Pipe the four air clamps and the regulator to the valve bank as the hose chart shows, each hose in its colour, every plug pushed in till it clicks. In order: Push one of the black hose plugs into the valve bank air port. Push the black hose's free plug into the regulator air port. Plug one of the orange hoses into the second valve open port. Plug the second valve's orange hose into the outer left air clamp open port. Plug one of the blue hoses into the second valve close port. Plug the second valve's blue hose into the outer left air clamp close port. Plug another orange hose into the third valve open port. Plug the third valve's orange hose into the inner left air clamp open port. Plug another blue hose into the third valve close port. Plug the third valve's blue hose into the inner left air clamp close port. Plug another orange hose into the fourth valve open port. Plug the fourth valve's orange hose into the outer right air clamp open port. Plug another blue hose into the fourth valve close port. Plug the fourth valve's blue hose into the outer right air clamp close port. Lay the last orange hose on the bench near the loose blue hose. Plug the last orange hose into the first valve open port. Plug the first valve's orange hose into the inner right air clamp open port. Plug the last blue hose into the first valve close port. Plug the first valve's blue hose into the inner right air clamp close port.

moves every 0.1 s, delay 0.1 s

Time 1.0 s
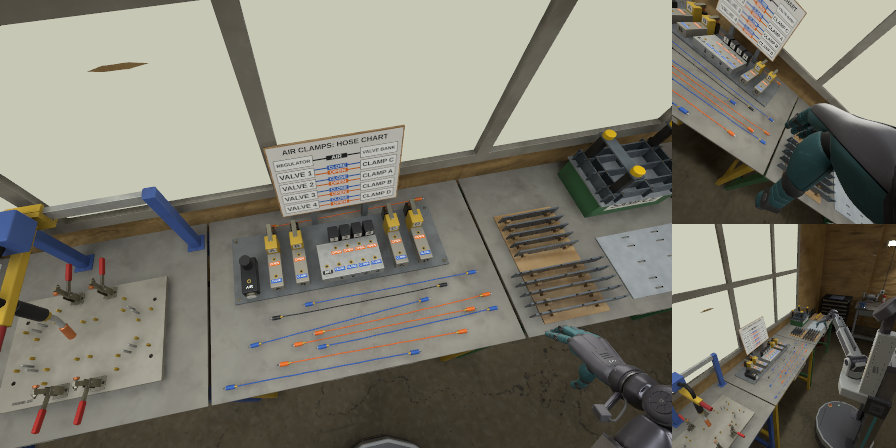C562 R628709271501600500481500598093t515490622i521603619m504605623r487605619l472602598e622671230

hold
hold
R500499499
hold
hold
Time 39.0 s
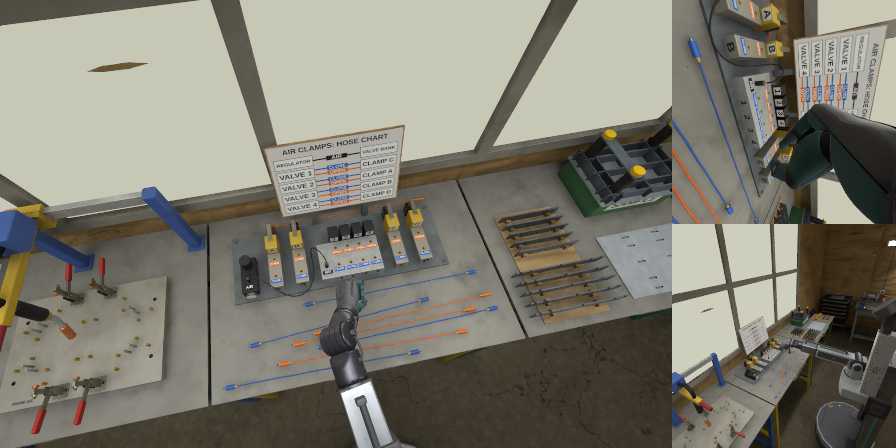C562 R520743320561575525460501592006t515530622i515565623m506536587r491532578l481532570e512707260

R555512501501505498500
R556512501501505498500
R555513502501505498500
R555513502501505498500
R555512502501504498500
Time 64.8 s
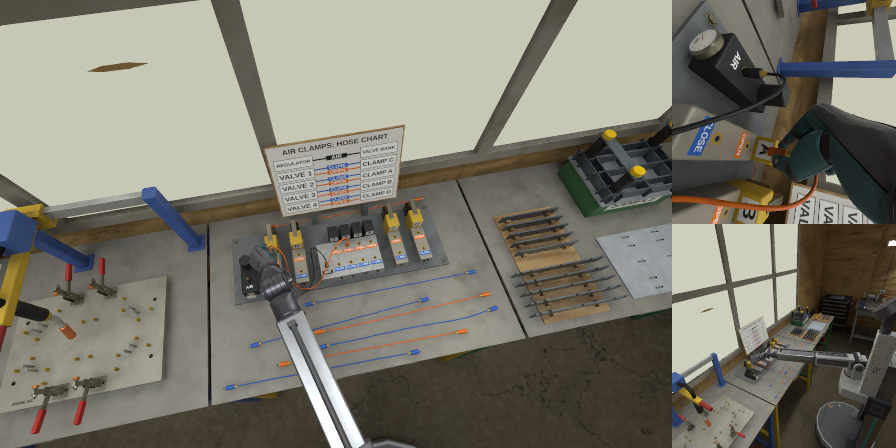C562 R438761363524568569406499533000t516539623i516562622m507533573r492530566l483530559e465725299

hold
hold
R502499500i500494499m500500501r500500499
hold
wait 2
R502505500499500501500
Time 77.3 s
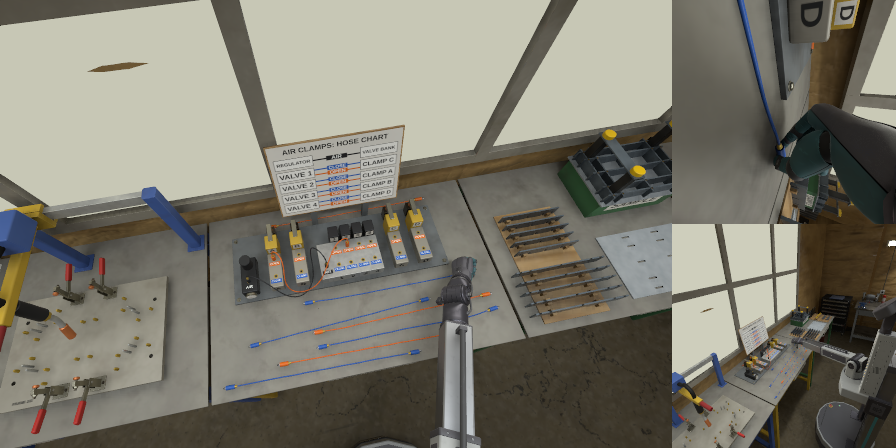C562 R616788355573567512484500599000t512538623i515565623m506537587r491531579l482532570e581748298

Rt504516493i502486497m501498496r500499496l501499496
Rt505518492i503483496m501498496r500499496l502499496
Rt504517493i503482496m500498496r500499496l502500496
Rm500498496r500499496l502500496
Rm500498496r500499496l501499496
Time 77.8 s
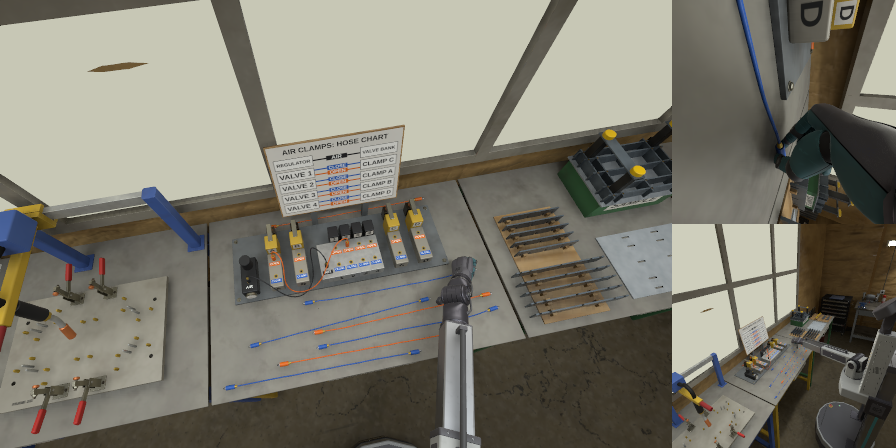C562 R616788356573567512484500599000t513540622i516564622m506537585r491530574l483531564e581748298

Rm500498496r500499496l501499496
Rt504520491i503480495m500498496r500499496l500499496
R501502500t504521490i503479494m500498496r500499496
R501500500m501498496r500499496l500500498
R501497500m501498496r500500496l500501499
R502492500m500499496r500500496l500501499
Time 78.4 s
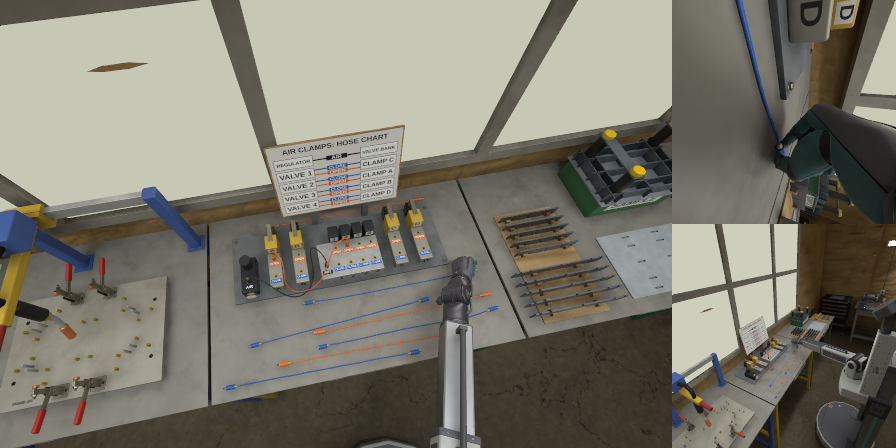C562 R617788355573567512484500599000t513540622i516563622m507536582r492528567l483530558e581747298

R505484500t503516493i502486496m500499496l500501499
R514481499t502510496i501493498m500499496r500500497
R529485498i501492498m500499496
R541488498m500499496
R544490498t502510496i502489498m500499496r500501498
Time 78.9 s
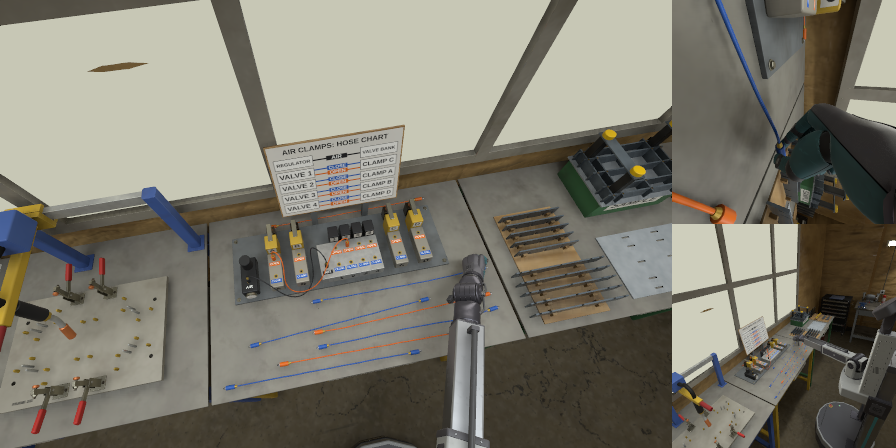C562 R628780354573567512484501599000t514540622i515564622m506535576r492528565l483531556e591740298

R536486497501500501500m500499496
R521477496502502505500t502512495i502486497m500499496
R503470494502504509500t501511496i501488497m500499497
R484467494502505511500t501510496i501491498m501499497
R471467493503505513500
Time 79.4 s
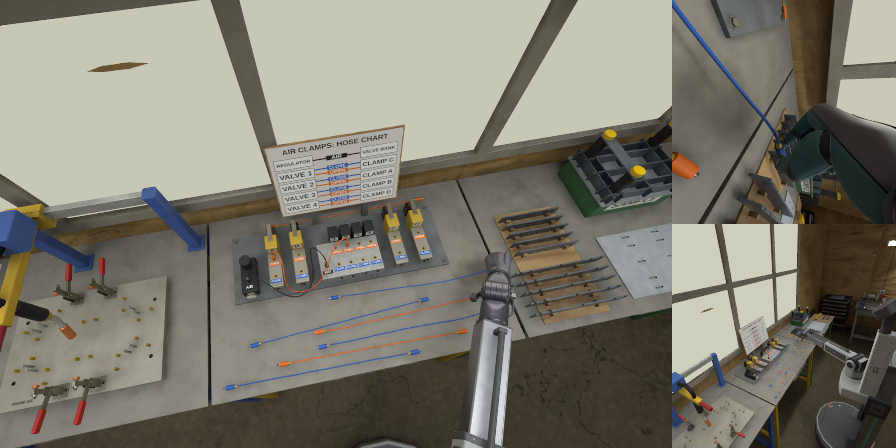C562 R635767351566575511488496599000t513540622i516564622m507533571r492529564l483531556e599728295

R465468493503506514500t502511496i502490498
R463469492503506514500t502513495i502487497
R462469492503506514500t503515494i502485496
R462471492502506515500t503517493i502483496
R461474492502506515500t503519492i502481495
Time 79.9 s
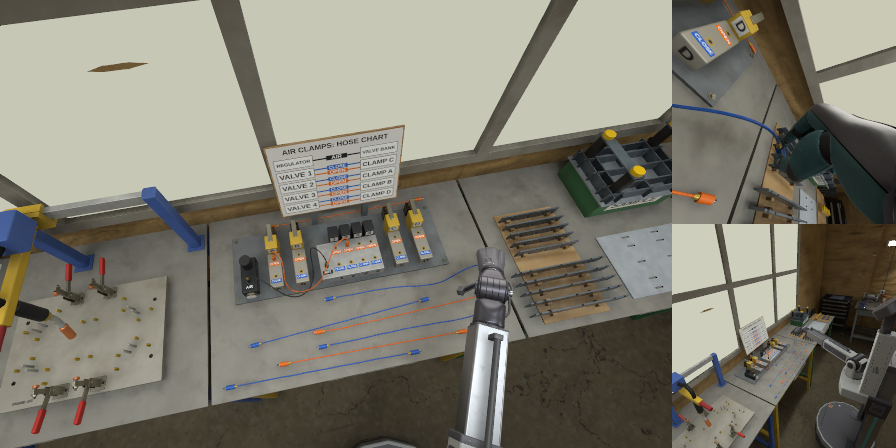C562 R615751347545589510502488599000t513540622i516563622m507533570r492529564l483531556e587711290

R458477492503506515500t503521491i503479494
R454481491503506516500t503522490
R451487491503506517500i503481494
R450492492503507517500
R448497492503507516500
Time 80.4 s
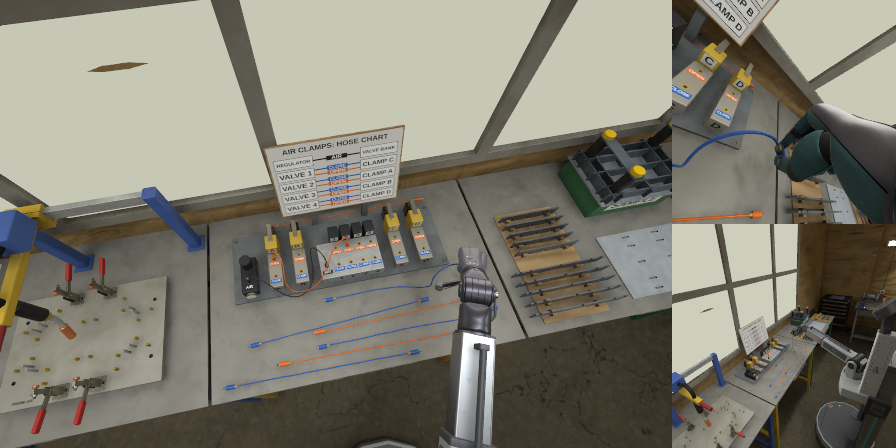C562 R589743343519597513518483597000t512540622i516562622m507533570r492529564l483531556e573702285

R447499492503506516500
R448500492503506516500t506522490
R448500492503506517500
R448500491503506517500
R448500491503506516500
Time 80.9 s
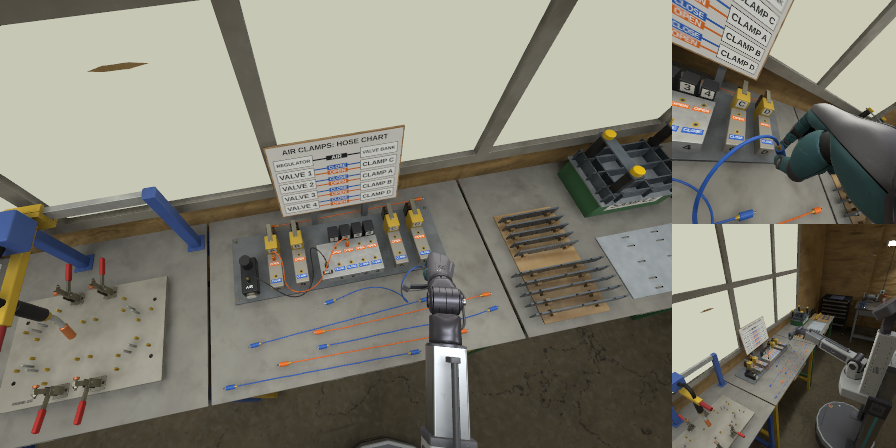C562 R559742340492598520534484593000t513539622i516562622m507533570r492529564l483531556e555702278

R448501494503507516500
R448501498503507517500
R449502504504506517500
R452503511504506516500
R456503519503506516500
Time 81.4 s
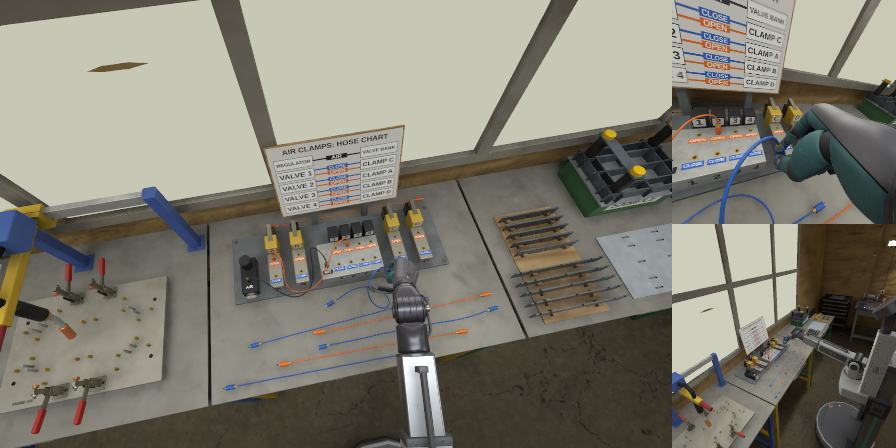C562 R531743341467590530549489586000t513539622i516562622m507533570r492529564l483531556e538706276

R460502525503506515500
R463504529503505515500
R465507531503505515500
R471514527503505513500
R480523518502503508500
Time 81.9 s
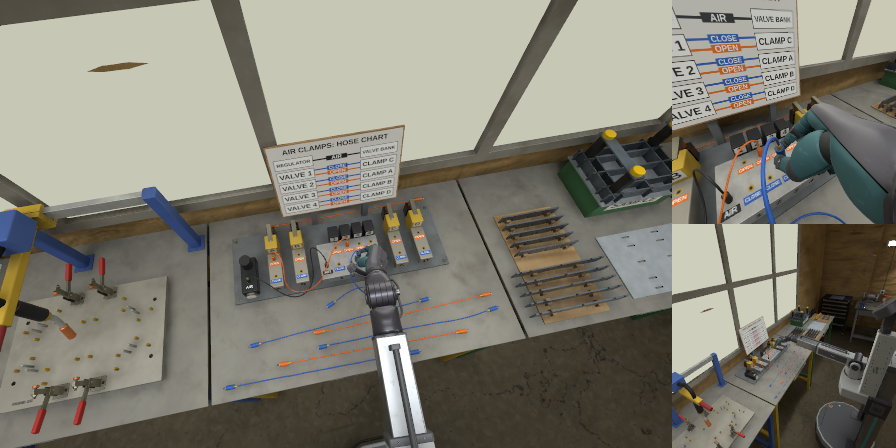C562 R510746357449576539559499581000t513539622i516562622m507533570r492529564l483531556e525712288

R490531510501502504500
R497534504
R500531501t505520491i503484495
R501523500t504514495i502489498
R501513500t503512496i501491498
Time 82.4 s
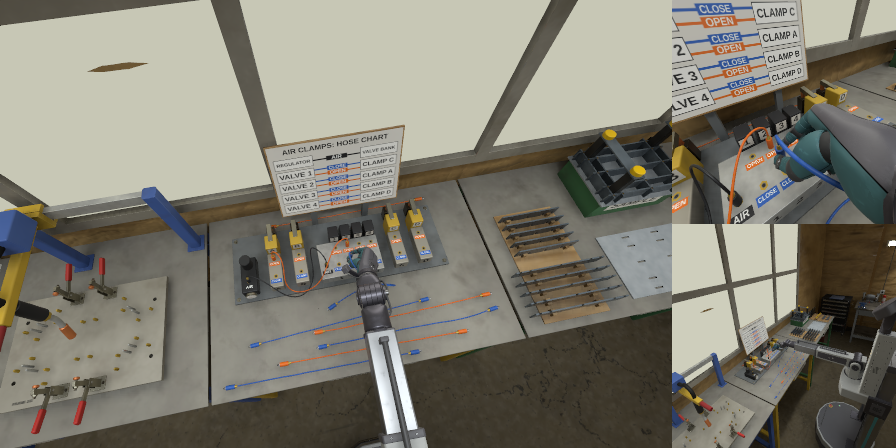C562 R507761359447574541561500580000t513540622i516563622m507533570r492529564l483531556e523726291

R501506500t503511496i501491498
Rt503512496i501490498
hold
hold
hold
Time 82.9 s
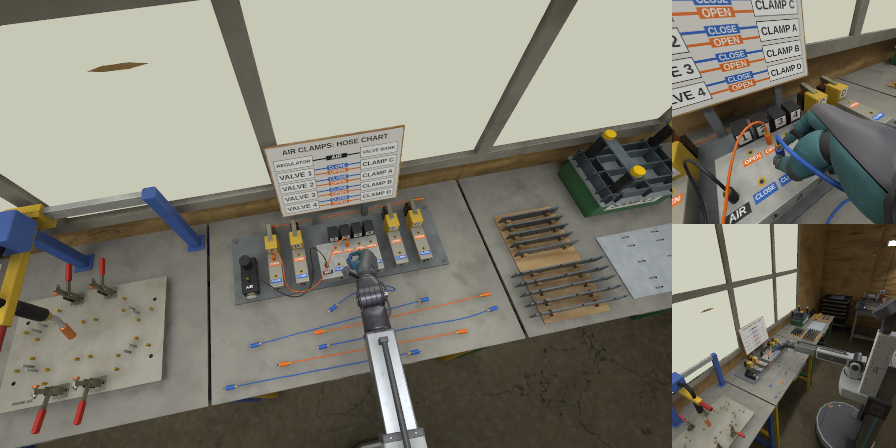C562 R508763359447574541561500580000t513539623i516563622m507533570r492529564l483531556e523728290

hold
hold
R501500501
hold
hold
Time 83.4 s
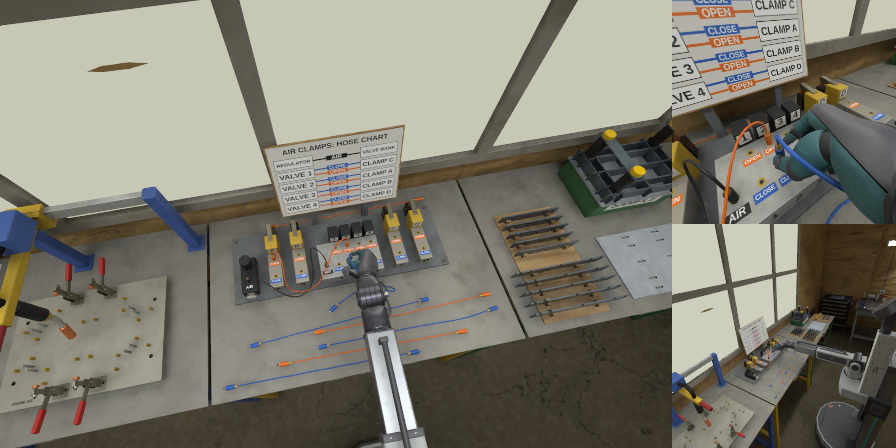C562 R508763360447574541561500580000t513539623i516563622m507533570r492529564l483531556e523728291

hold
hold
R501505501498500501500
R502510502497500501500
R503513502496500502500
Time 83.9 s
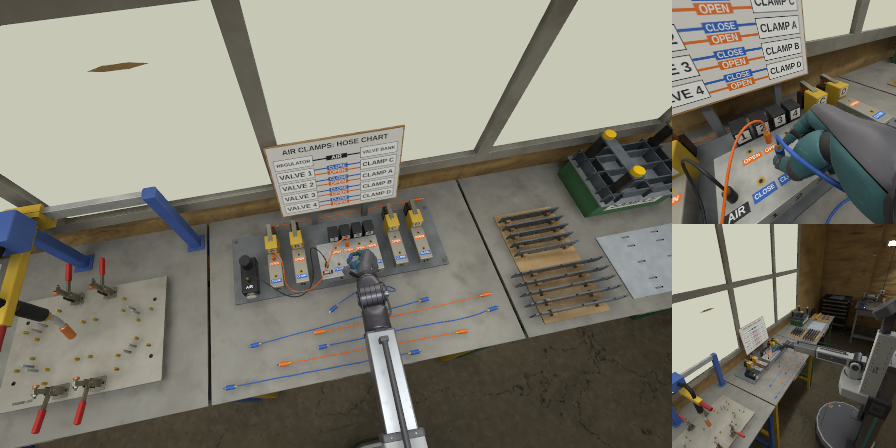C562 R508765360446575539561502580000t513539623i516563622m507533570r492529564l483531556e524729292

R503513501496500502500
R502511501
R501508501
R501505501
R501504500
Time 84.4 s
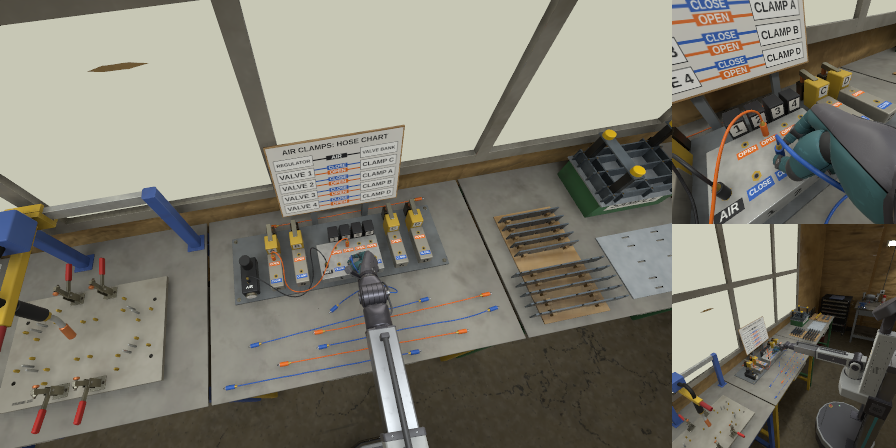C562 R508770360445575536560506579000t514539623i516563622m507533570r492529564l483531556e525732293

hold
Rt502514495i501489498
Rt502517494i502487497
Rt502519492i502485496
R500501501t502521491i502483495
